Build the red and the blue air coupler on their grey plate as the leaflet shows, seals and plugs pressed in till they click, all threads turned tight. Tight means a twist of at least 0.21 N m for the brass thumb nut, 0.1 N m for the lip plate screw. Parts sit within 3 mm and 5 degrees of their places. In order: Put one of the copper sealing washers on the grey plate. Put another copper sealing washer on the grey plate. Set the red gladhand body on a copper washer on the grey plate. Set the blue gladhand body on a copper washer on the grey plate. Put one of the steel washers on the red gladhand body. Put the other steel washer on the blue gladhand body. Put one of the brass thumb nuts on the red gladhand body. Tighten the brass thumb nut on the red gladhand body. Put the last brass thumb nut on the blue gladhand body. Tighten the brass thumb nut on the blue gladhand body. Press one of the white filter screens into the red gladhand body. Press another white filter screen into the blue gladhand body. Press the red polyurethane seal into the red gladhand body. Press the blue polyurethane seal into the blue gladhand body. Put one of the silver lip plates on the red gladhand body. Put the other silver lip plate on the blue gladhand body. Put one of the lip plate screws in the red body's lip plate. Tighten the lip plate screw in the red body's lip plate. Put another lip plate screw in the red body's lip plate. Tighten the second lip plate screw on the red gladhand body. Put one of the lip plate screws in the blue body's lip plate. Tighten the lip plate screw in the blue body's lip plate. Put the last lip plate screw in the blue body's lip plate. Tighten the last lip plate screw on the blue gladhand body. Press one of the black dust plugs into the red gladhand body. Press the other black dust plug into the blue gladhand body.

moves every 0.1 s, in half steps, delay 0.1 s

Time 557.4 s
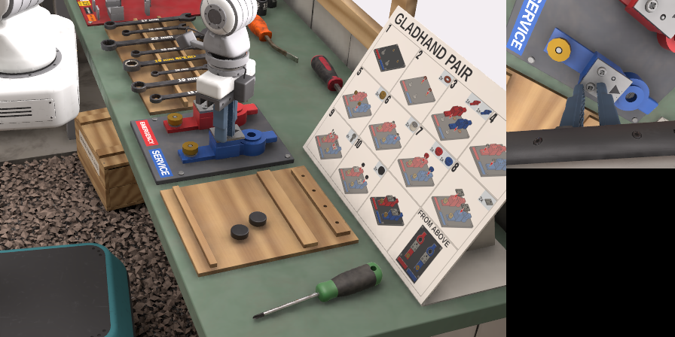C534 R498680535500600500533500594014e441557571

R497500497500566500500
R497498495500614500500
R495498495502624500500
R493498495502626500500
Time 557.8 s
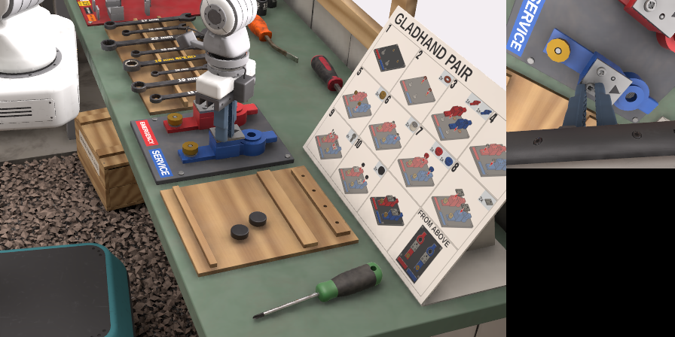C534 R497680535500600500571500570010e441557571

R493498495500624500500
R491498498500624500500
R491500498500624500500
R492498500502624500500
